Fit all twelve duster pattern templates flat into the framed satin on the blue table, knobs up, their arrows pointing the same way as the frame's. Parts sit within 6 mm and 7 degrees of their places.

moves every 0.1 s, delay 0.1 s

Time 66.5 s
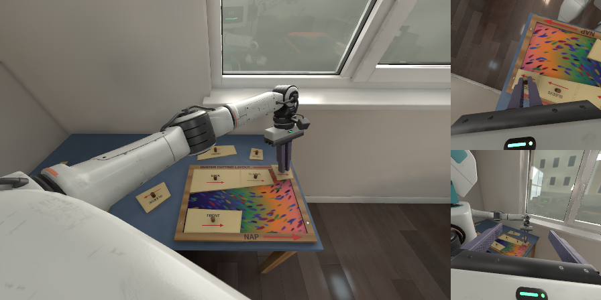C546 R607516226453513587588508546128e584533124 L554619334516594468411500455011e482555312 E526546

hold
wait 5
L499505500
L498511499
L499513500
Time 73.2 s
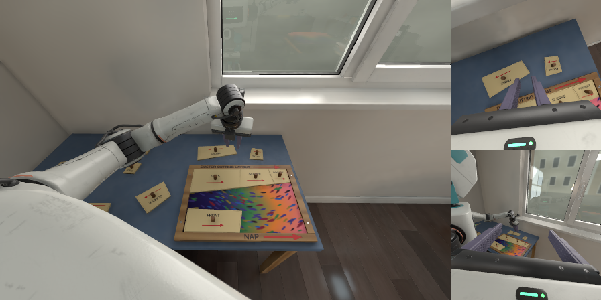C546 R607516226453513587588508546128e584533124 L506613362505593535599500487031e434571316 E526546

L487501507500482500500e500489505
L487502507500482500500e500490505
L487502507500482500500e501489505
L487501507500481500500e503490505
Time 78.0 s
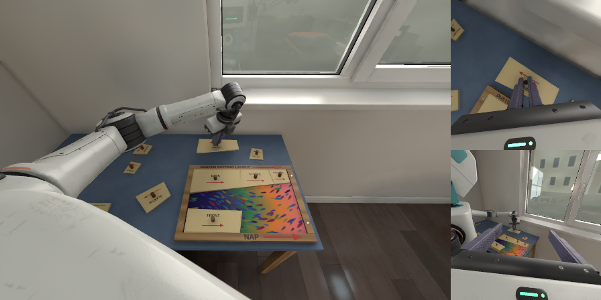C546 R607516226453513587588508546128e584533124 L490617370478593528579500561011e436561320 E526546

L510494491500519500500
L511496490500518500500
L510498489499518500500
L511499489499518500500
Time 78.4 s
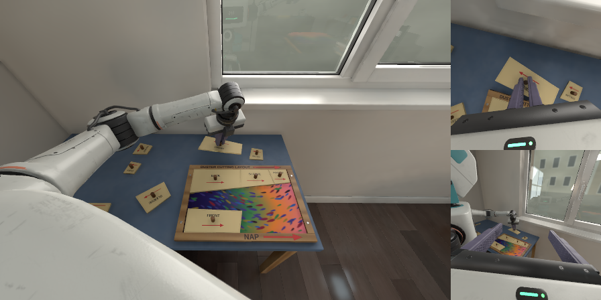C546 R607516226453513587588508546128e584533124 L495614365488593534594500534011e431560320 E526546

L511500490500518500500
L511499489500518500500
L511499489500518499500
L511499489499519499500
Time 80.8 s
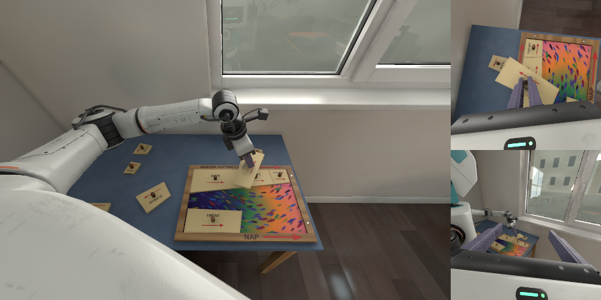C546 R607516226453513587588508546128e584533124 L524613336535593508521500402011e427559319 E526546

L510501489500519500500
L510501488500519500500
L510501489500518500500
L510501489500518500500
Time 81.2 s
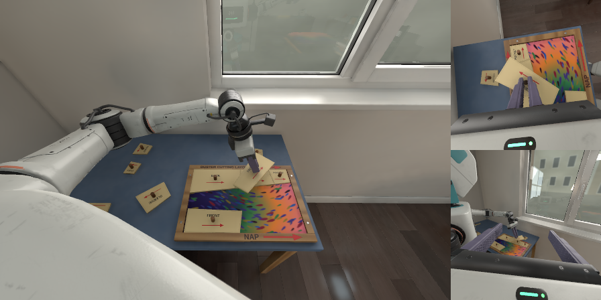C546 R607516226453513587588508546128e584533124 L528614331536593497492500400011e431560320 E526546

L510501488500518500500
L511501488500518500500
L511501489500518500500
L510502489500518500500
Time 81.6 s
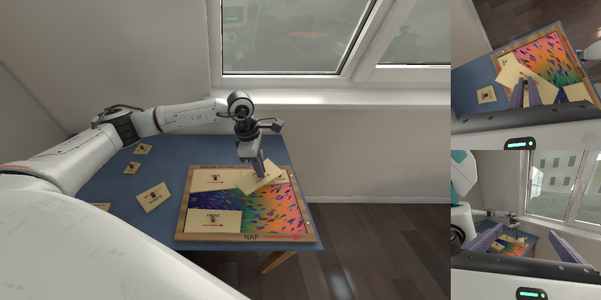C546 R607516226453514587588508546128e584533124 L533614325533593487465500406011e438560321 E526546

L509503489500518500500
L510503489500518500500
L510503489500518500500
L509503489500518500500
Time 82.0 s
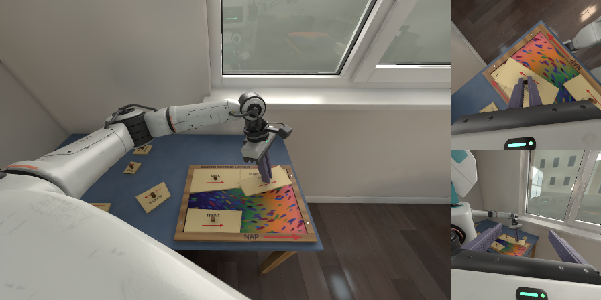C546 R607516226453514587588508546128e584533124 L537616321529593479440500420011e446560321 E526546

L508504491500515500500
L507504492500512500500
L507504493500508500500
L505504494500505500500
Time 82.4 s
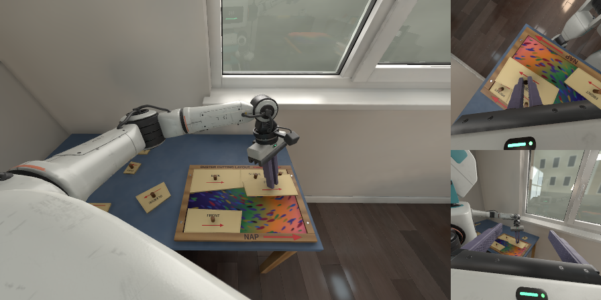C546 R607516226453514587588508546128e584533124 L541617317523593473425500434011e452560320 E526546

L503504497
L502503498
hold
hold
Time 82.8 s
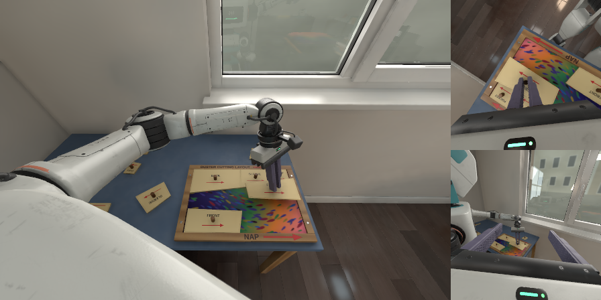C546 R607516226453513587588508546128e584533124 L542619315522593472423499437011e454561320 E526546

hold
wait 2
L499505500
L498511500
L498513500
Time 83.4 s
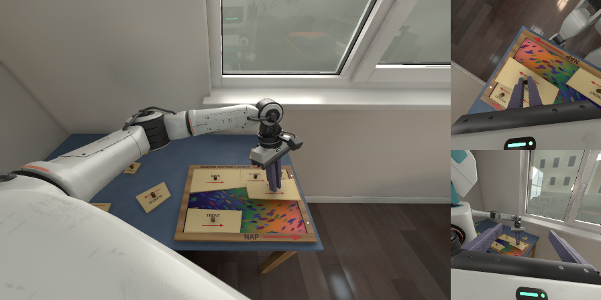C546 R607516226453513587588508546128e584533124 L542620315522593472423500437011e453561320 E526546

L499513500
L500511500
L501509500
L502506502
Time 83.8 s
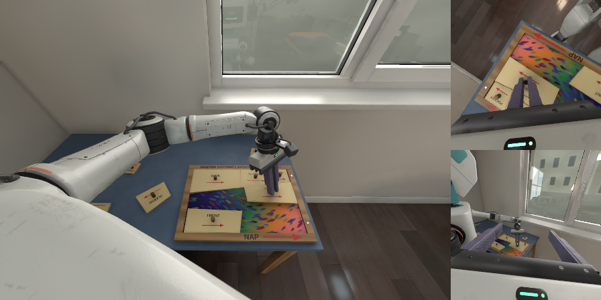C546 R607516226453513587588508546128e584533124 L542626315522593472423499436011e453564319 E526546

L503503503
L502501502
L501501501500500500521
hold
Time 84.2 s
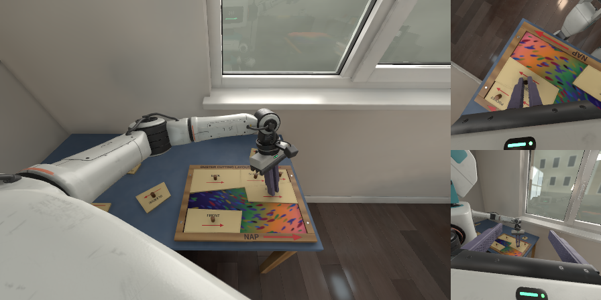C546 R607516226453513587588508546128e584533124 L543627316523593472423500437011e454564319 E526546

hold
hold
hold
hold
hold
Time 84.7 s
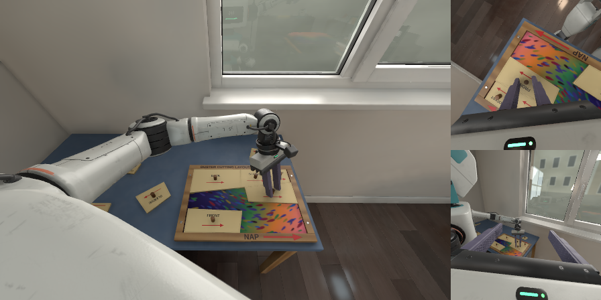C546 R607516226453513587588508546128e584533124 L543627316523593472423500436032e454564319 E526546

hold
L499490500
L498480500
L495476501500496500500
L490476502500491500500
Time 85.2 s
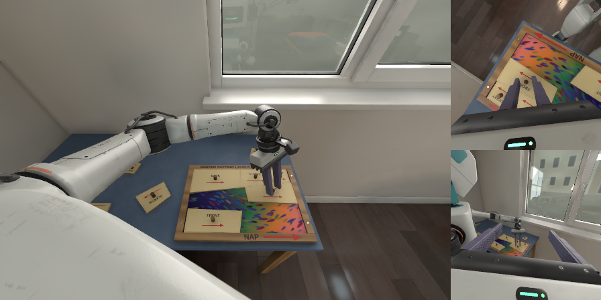C546 R607516226453513587588508546128e584533124 L542623316523593472423500437032e454562320 E526546

L481481504500486500500
L474486506500483500500
L471492506500482500500
L469497506499482500500
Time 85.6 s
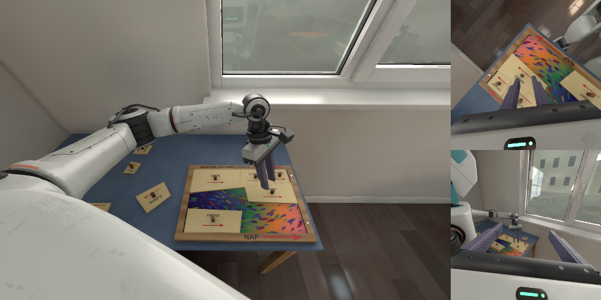C546 R607516226453513587588508546128e584533124 L535614318528593478437500423032e442559321 E526546

L468500506499481500500
L468500507500481500500
L468499506500482500500
L468499506499482501500
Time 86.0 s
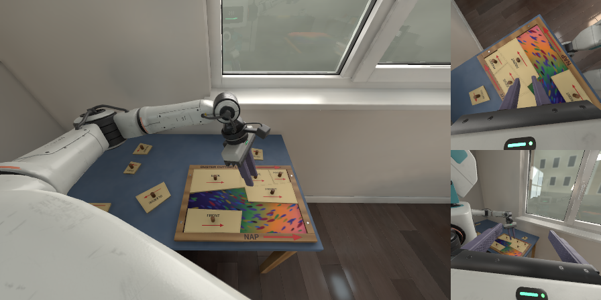C546 R607516226453513587588508546128e584533124 L521613321534593487462501408032e424559319 E526546

L468499506499481501500
L468500506500481500500
L468500506500482500500
L467500505500482500500
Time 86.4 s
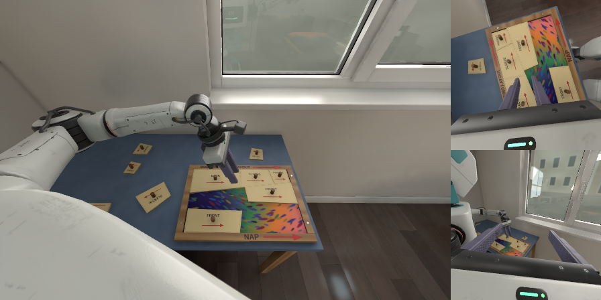C546 R607516226453513587588508546128e584533124 L505613323536593498493500400032e405556311 E526546

L468499505500481500500
L468499505500481501500
L468499506500482501500
L467500506500482500500
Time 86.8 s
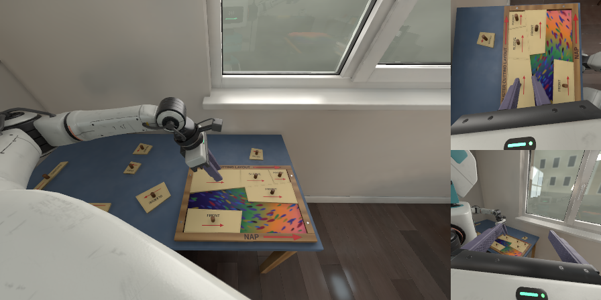C546 R607516226453513587588508546128e584533124 L490613326535593508522500402032e392551303 E526546

L467500505499481500500
L467500504499481500500
L467500505500482500500
L467500505500482500500
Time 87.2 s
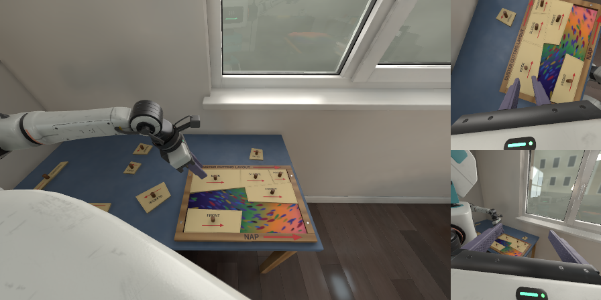C546 R607516226453513587588508546128e584533124 L475612328532593517549500413032e381544293 E526546

L467500505500481500500
L467500504500481501500
L467500504500481501500
L467500504500481500500
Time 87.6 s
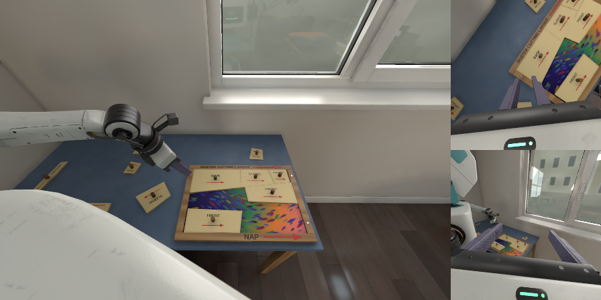C546 R607516226453513587588508546128e584533124 L461612330525593526572500430032e375536283 E526546

L467500504500482500500
L467500504500482500500e491487479
L467500503500481500500
L467500503500481500500
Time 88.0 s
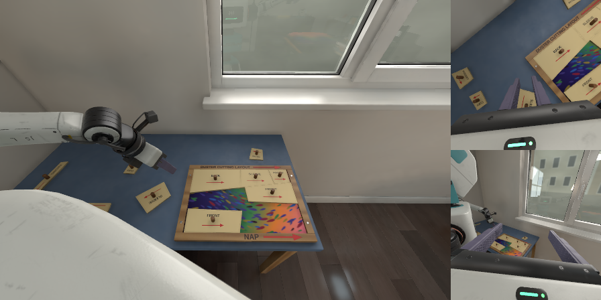C546 R607516226453513587588508546128e584533124 L446613332517593532589499454032e371529273 E526546

L466501503500481501500
L466500503500481501500
L466500503500482500500
L466500503500482500500
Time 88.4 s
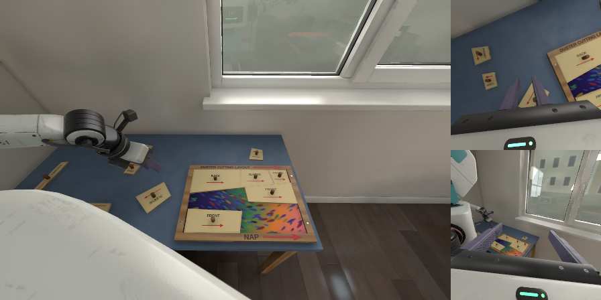C546 R607516226453513587588508546128e584533124 L431613333507593536598500481032e369524266 E526546

L467500502500481501500
L467500502500481501500
L467500502500481500500
L466500502500481500500
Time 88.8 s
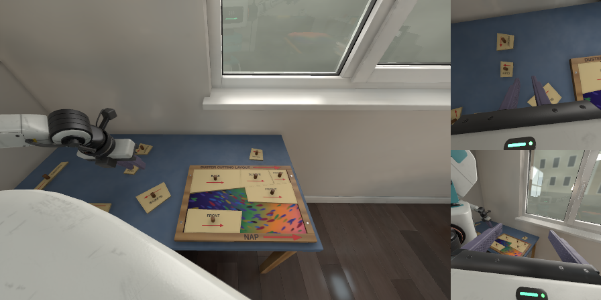C546 R607516226453513587588508546128e584533124 L416613334496593536599500510032e369521261 E526546

L466500502500481500500
L467501502500481500500
L467501501500481501500
L466501501500482501500
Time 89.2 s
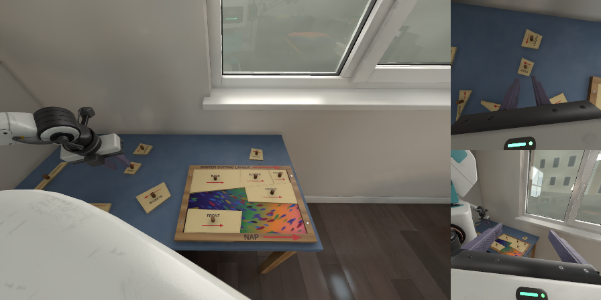C546 R607516226453513587588508546128e584533124 L403613334488593534594499535032e369519258 E526546

L466500501500482500500
L467500501500481500500
L467501501500481500500
L467501500500481500500
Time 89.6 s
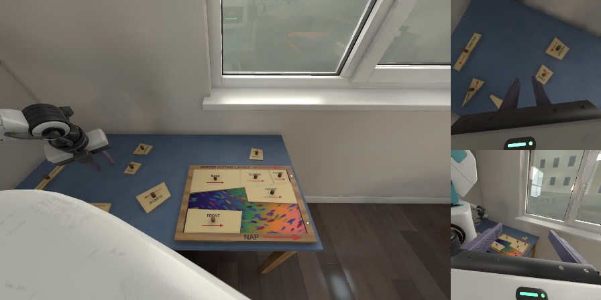C546 R607516226453513587588508546128e584533124 L387613335477593528577500563032e369518257 E526546

L467501500500481501500e499504500
L467501500500482501500
L467501500500482500500
L466500500500481500500
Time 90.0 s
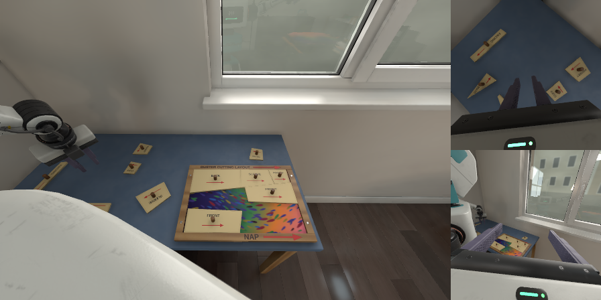C546 R607516226453513587588508546128e584533124 L372613335470593521556500583032e369519257 E526546

L467501500500481501500
L468501500500481501500
L468501499500481500500
L467500499500482500500
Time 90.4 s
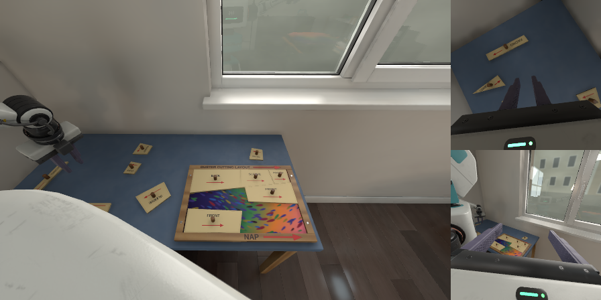C546 R607516226453513587588508546128e584533124 L359614335466593512533500594032e369520259 E526546

L467501499500482500500
L467501499500481501500
L467502499500481501500
L467502499500482501500
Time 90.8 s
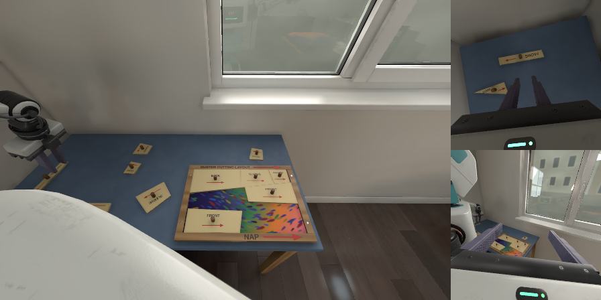C546 R607516226453513587588508546128e584533124 L342614334464593500501500600032e369523265 E526546

L468504499500482500500
L469506499500482500500
L473508499500484501500
L479510499500487501500
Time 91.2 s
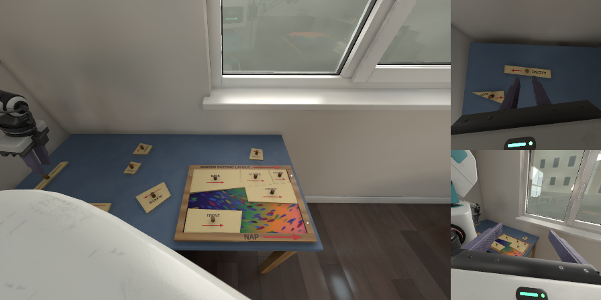C546 R607516226453513587588508546128e584533124 L329617334466593490474500596032e371529273 E526546

L485510500500492501500
L490508500500496501500
L495506500
L498504500
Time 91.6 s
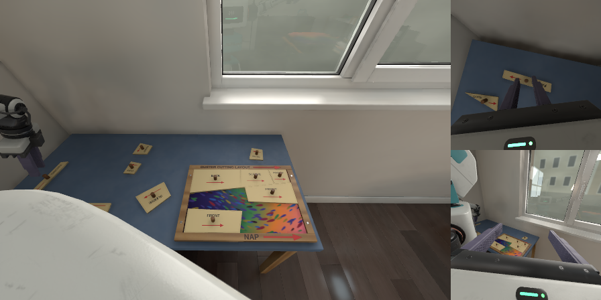C546 R607516226453513587588508546128e584533124 L323621333466593486463501593032e372532277 E526546

hold
hold
hold
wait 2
L499508500
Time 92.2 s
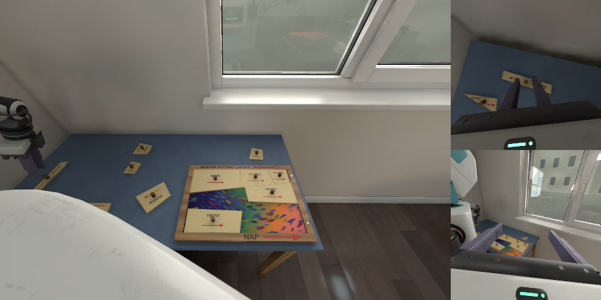C546 R607516226453513587588508546128e584533124 L322621333466593486463500593032e372532277 E526546

L499516500
L500519500
L500516500
L500509500
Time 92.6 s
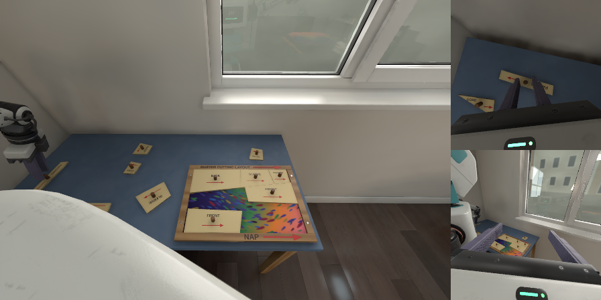C546 R607516226453514587588508546128e584533124 L322628333466593486463500593032e373535280 E526546

hold
hold
L500499500500500500468
hold
hold
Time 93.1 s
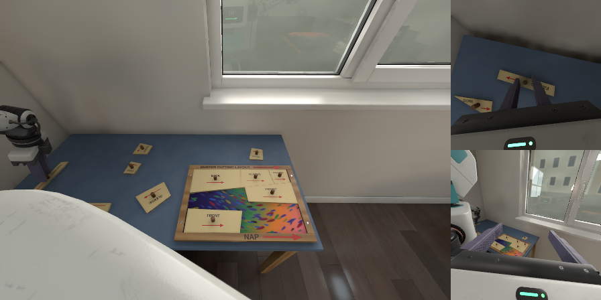C546 R607516226453513587588508546128e584533124 L322629333466593486463500593032e373535280 E526546

hold
hold
hold
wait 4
L500491500
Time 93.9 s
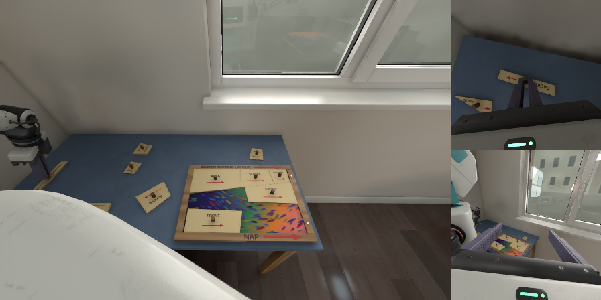C546 R607516226453513587588508546128e584533124 L322629333466593486463500593011e373535280 E526546

L501481500
L505474500500502500500
L510472500500505500500e493490482
L515477501500510500500e493489480
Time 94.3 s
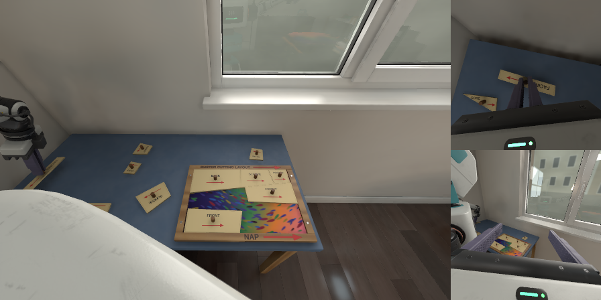C546 R607516226453514587588508546128e584533124 L324619333465593488467500594011e371531275 E526546

L520485502500514499500
L525492502500516499500
L529496502500518500500
L530498502500519500500
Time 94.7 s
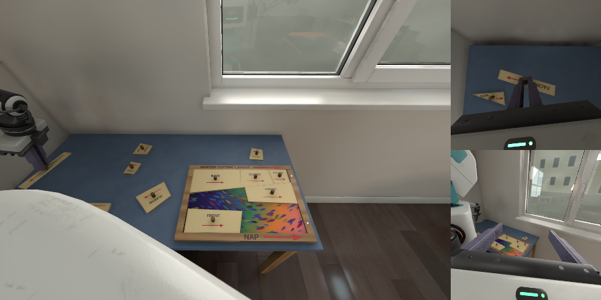C546 R607516226453514587588508546128e584533124 L335614334463593497490500600011e369526267 E526546

L530499502500518499500
L530500502499518499500
L530500502499518500500
L530500501500518500500
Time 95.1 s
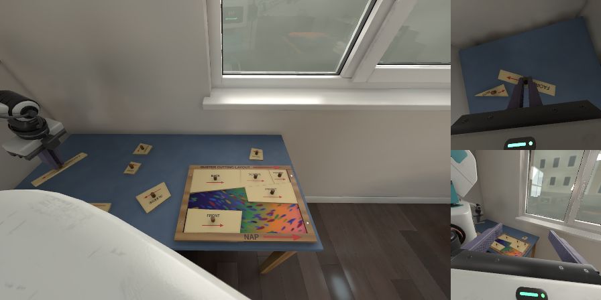C546 R607516226453514587588508546128e584533124 L348614335464593506519501598011e369522262 E526546

L531499501500519499500
L530499501500519499500
L531500501500518499500
L530500501500518500500e499499492
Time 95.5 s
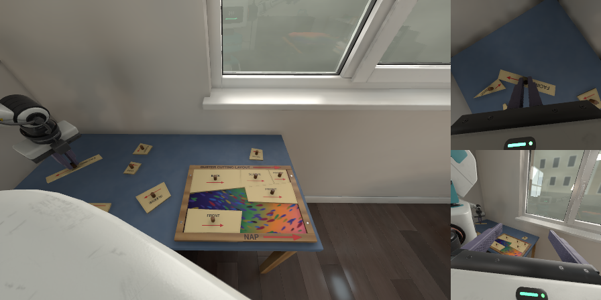C546 R607516226453514587588508546128e584533124 L362614336468593517546500589011e369519258 E526546

L530499501500518500500
L531499501500518499500
L531500500500519499500
L530500499500519500500
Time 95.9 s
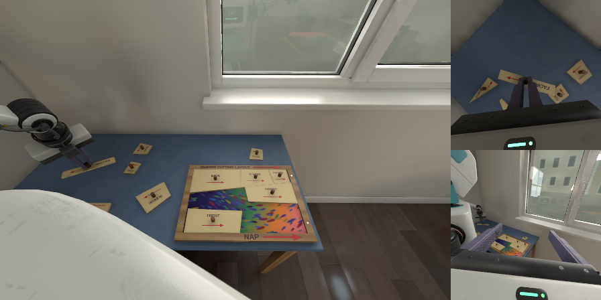C546 R607516226453513587588508546128e584533124 L376613336474593525569500572011e369518256 E526546

L530500499500518500500
L531499500500518500500
L531499500500518500500
L530500499499519499500
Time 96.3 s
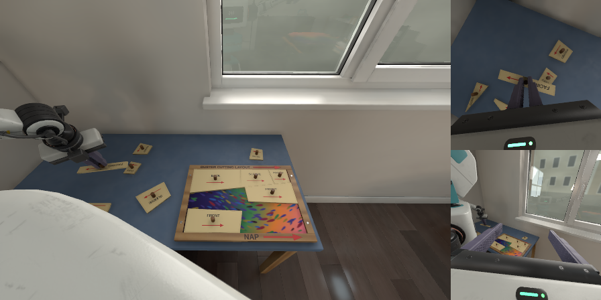C546 R607516226453514587588508546128e584533124 L387613336480593531585500553011e369518255 E526546

L530500498499519499500
L531500498500518500500
L531500498500518500500
L531500498500519499500e500505503
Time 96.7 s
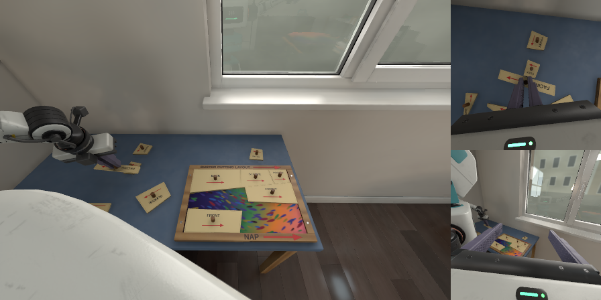C546 R607516226453513587588508546128e584533124 L403613335491593535597500524011e369518257 E526546

L531500498500519499500
L531500497500518500500
L530500497500518500500
L530500497500518499500
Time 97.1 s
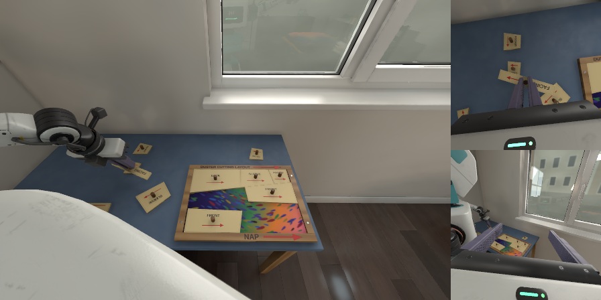C546 R607516226453513587588508546128e584533124 L416613334502593536600500495011e369519259 E526546

L530500497500518499500
L531500496500519500500
L531500496500519500500
L531500496500518500500
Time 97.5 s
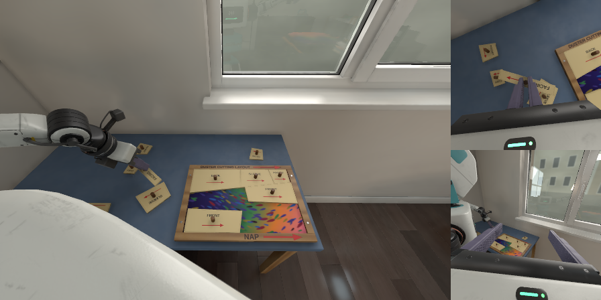C546 R607516226453513587588508546128e584533124 L430613333512593534594500467011e369522264 E526546

L530500495500518499500
L530500495500519499500
L530500495500519500500
L530501495500518500500
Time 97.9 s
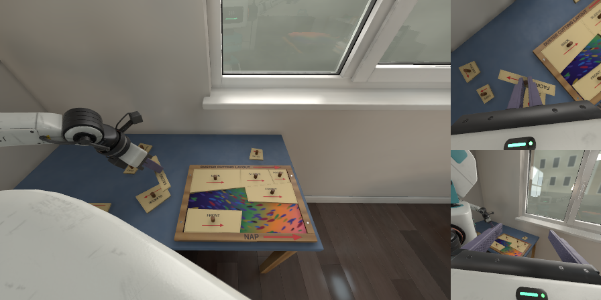C546 R607516226453513587588508546128e584533124 L444613330521593529581500442011e370526270 E526546

L530501495500518500500
L530500495500518500500
L530500494500518500500
L530500494500518499500
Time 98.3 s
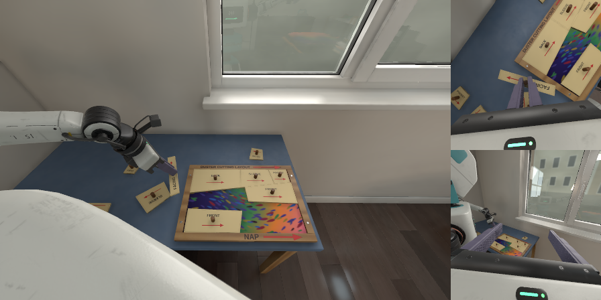C546 R607516226453513587588508546128e584533124 L457613328528593522562500421011e373532279 E526546

L530500493500519499500
L530500493500519500500
L530500493500518500500
L529501493500518500500
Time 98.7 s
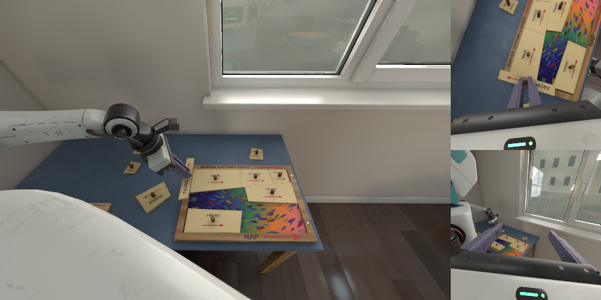C546 R607516226453514587588508546128e584533124 L470613325534593513537500407011e378540289 E526546

L529501493500518500500
L530500492500518500500e519515523
L529500492500518500500
L529500492500519500500
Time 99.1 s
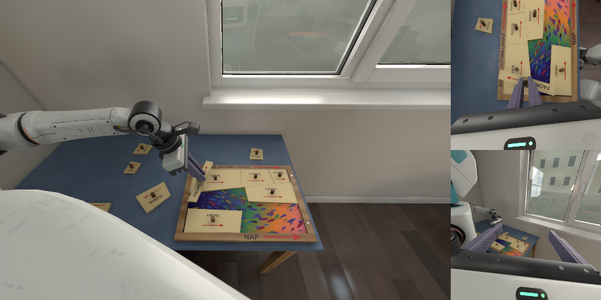C546 R607516226453514587588508546128e584533124 L483613322536593503509500400011e387547299 E526546

L529501492500519499500
L529501492500518499500
L529501491500518500500
L529501491501518500500
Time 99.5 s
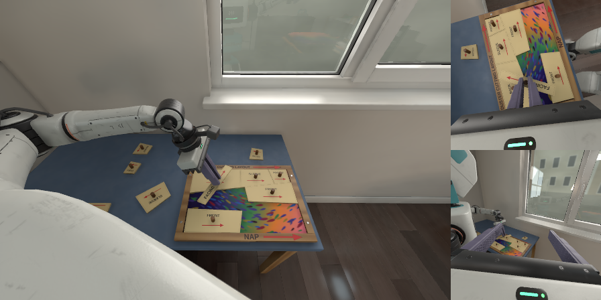C546 R607516226453514587588508546128e584533124 L496614318536593492481500402011e399554308 E526546

L529501491501518500500
L528500490500518500500
L528501490500518500500
L528501491500518500500
